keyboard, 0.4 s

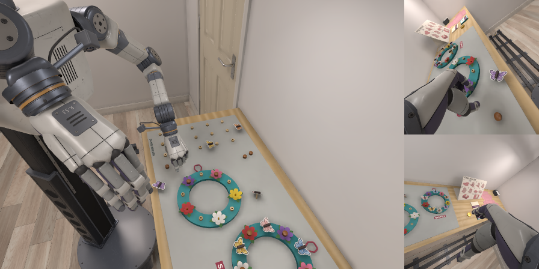R -138 294 222, 0 100 0, 87 0 -50, 96, tips 15 -12 123, 21 106 124, 4 106 125, -13 107 122, -28 104 102. L -111 725 594, 0 100 0, -44 0 90, 17, tips 15 -24 125, 15 -68 126, 6 -43 74, -10 -40 65, -21 -39 60. Base. Camera 800, 0 68 73, 100 0 0

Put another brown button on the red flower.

L> a36 f13 w35 q4
